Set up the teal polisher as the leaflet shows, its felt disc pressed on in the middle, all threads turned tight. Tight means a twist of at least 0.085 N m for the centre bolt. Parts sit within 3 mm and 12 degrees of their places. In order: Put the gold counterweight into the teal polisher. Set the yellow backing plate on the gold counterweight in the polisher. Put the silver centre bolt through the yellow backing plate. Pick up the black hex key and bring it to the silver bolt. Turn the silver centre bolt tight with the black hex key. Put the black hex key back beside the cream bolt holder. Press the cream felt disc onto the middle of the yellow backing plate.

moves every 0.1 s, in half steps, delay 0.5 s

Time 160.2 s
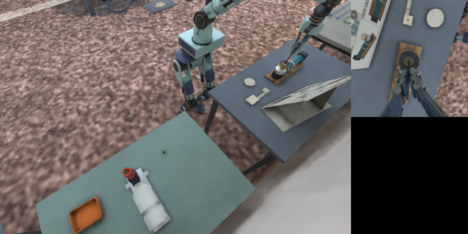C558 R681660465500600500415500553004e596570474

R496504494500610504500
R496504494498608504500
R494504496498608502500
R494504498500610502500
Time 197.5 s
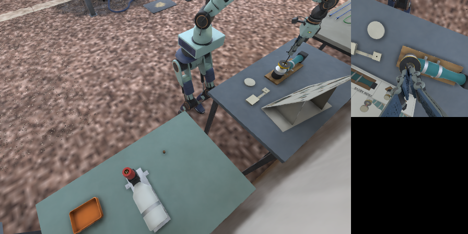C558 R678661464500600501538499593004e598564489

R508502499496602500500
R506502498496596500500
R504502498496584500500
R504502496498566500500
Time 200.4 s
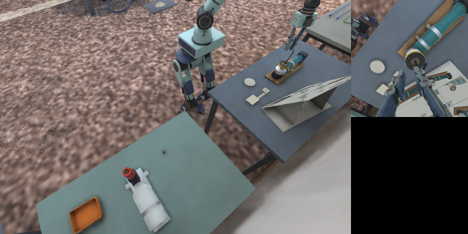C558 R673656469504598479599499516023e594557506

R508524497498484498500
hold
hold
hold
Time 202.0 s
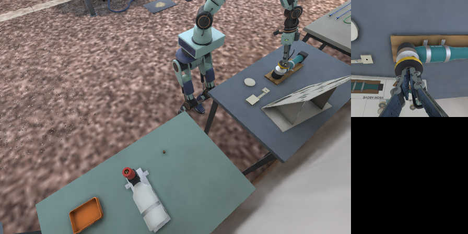C558 R678676465530592475564500577005e592556502

R492440493506510504500
R466448469519530517500
R442480448534552531500
R430516437546562533500
R428536439552568530500
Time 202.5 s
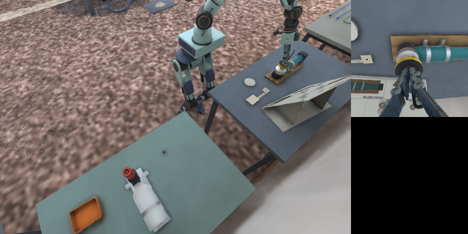C558 R678676465530592475564500577004e592556502

R428544439559572522500
R434544443559572514500
R436542445562570507500
R440540447560568498500
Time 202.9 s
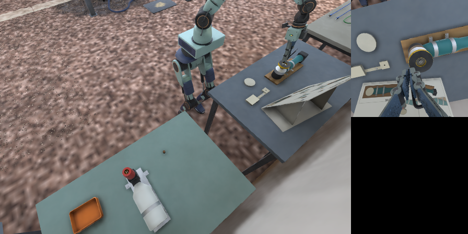C558 R669667458511598486582499557004e590556497

R442538446559570490500
R440540443557570482500
R438540439554570474500
R438544439548568469500
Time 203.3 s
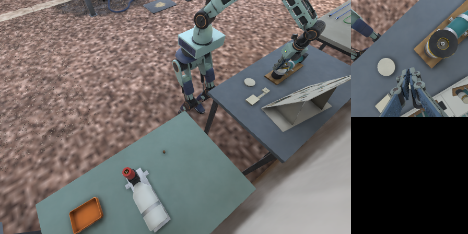C558 R655677445499596529600499507004e595567477

R440552439543564467500
R451556450532554468500e415574434
R470556470520536477500
R489550489509520489500
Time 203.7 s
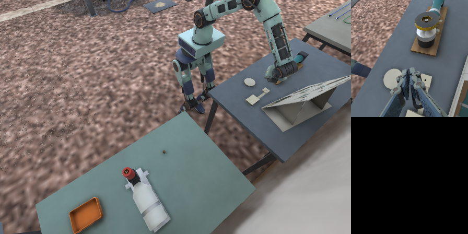C558 R642685432530573561590499456004e585580452

R500530498502508496500
hold
hold
R500502502
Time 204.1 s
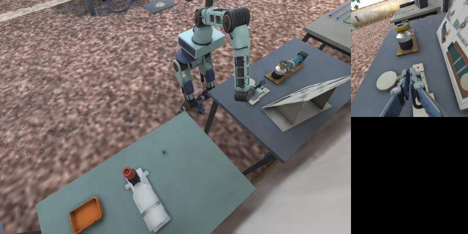C558 R630697420571543556562500422004e564595433

R500504502
R502518502
R502534502498500498500
R502536500
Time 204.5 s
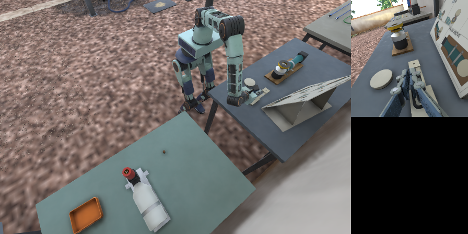C558 R629702419575539553558500418004e561602429

R500530500
R500516500
R500506500500500502514
hold
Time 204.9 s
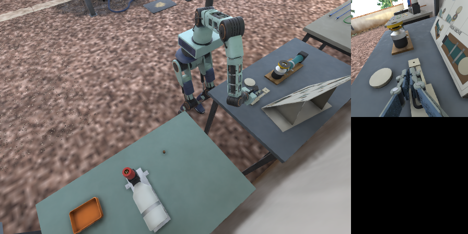C558 R630705420575539553558500419004e561603429

R500502500
hold
hold
hold
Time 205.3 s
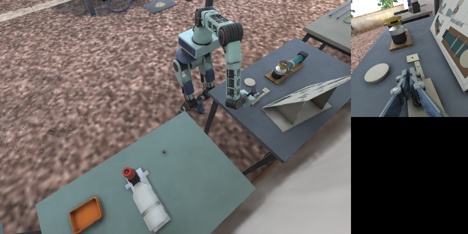C558 R630709420576539553558498418004e561609427

R500494500500500500504
R500482500
R500454500500502502500
R500430504496506506540
R500424522489516519540
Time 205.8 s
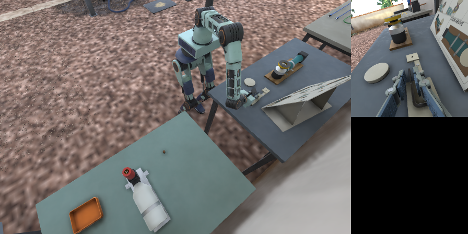C558 R630710420575539553558499418020e561609427

R499434542481526535540
R497452564478532549540
R494476586478538559540
R489494599479542563536
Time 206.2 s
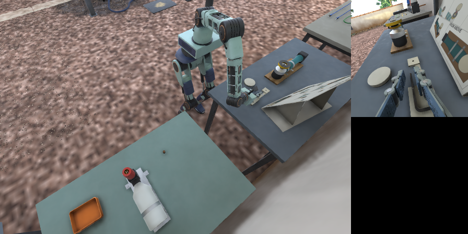C558 R630703420576540552557499418026e561604428

R485506595486538557500
R488512583492532552500
R492528554495522538500
R498546522496514524500
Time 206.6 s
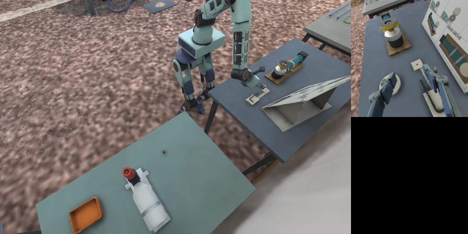C558 R629691430569567528538500407076e563573447

R498542506501508514500
R500518500
R500502502500498500500
hold
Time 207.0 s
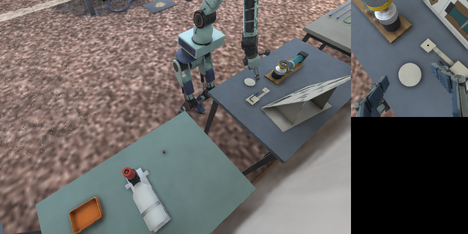C558 R627692450542591504511500401105e569552478

hold
R504524496
R508548495
R510554495
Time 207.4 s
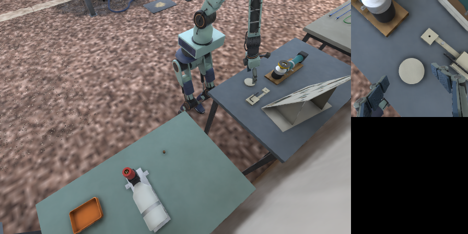C558 R627698451534594502506500400105e576554480

R508544499
R504524502
hold
hold
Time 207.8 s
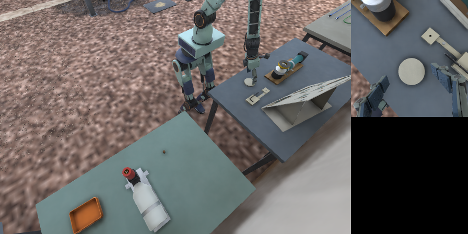C558 R627702451534594502506500400105e577555477

hold
R500500498500500500460
R500500500500500500460
R500500500500500500461
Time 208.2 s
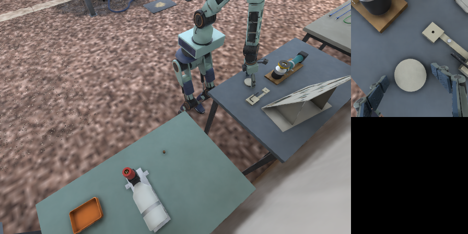C558 R629710451534594502506500400105e578562467

hold
hold
hold
hold
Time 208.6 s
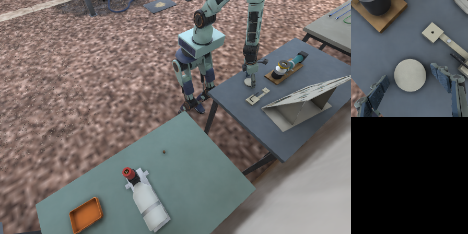C558 R629709451534594502506500400099e578562467

hold
hold
hold
R502472498500502500496
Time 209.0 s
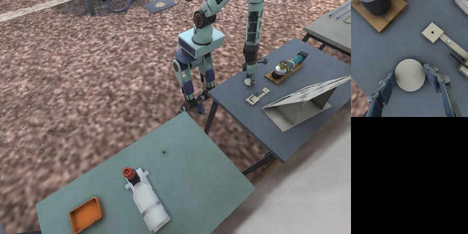C558 R628709451534594502506500400071e578562467

R504440500
R519416509500508500500
R541410517500516502500
R563418523500522502500
R580428530500524502500
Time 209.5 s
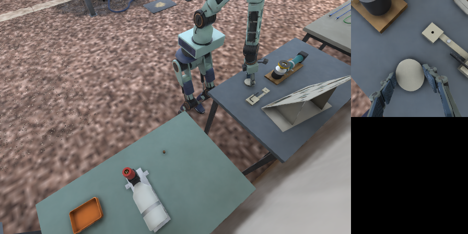C558 R628709451534594502506500400068e578562467

R586436530500526500500
R588438532500526500500
R592436535500526500500
R590440535498526500500
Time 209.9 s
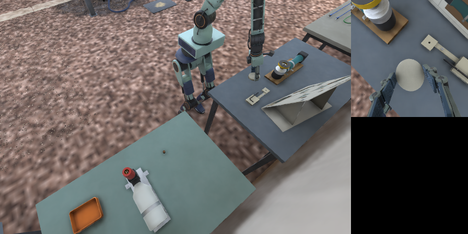C558 R633693452534594500500500400068e578553486

R582454532498522498500
R574472527500518498500
R547506515500512498500
R518532507500506500500
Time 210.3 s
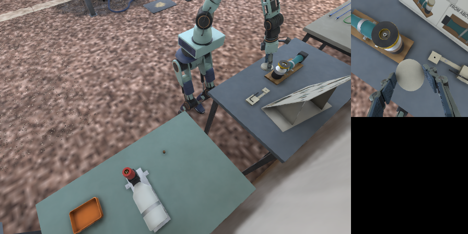C558 R651678459533594494482500402068e580550503

R502528502
hold
hold
hold
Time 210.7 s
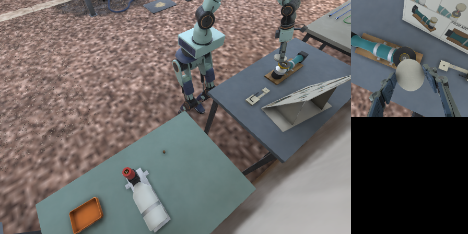C558 R668668466532594488466500406068e586552514

R515502493
R529504488
R535510487
R531512486500500498500
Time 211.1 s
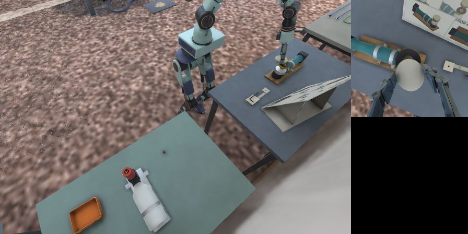C558 R671672467531594487463500407068e590554515

R523514490
R514516495
R506516498
R502510500
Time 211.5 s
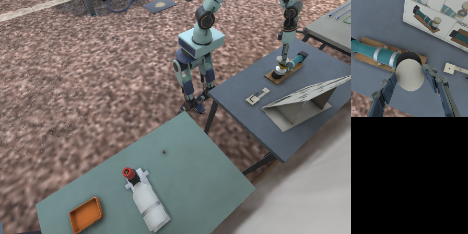C558 R674673466531594487464500407068e593556514

R500506500
hold
hold
R500506500500500502518
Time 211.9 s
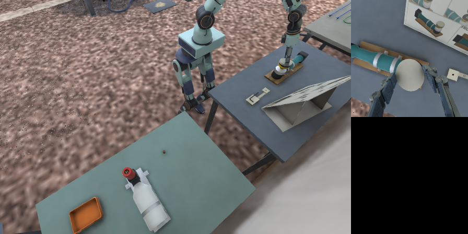C558 R679676464532594488464500407068e598560513

hold
R500504500500500500500
hold
hold
hold
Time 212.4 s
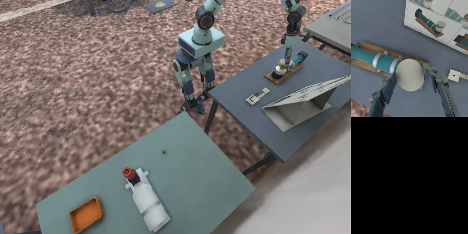C558 R679677464532594487464500407068e598560513

R500488500
R500468500
R500462500
R500476500
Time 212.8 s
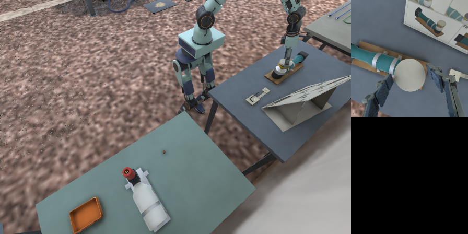C558 R679677464532594487463500407086e598560513

R500494500500500500460
R500502498500500500460
R500502500500500500462
R500502500
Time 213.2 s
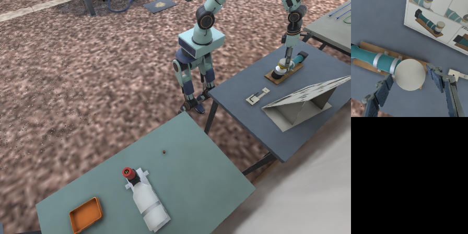C558 R679674464532594488464500407086e597559513

R500506500
R500514500
R500518500
R500518500
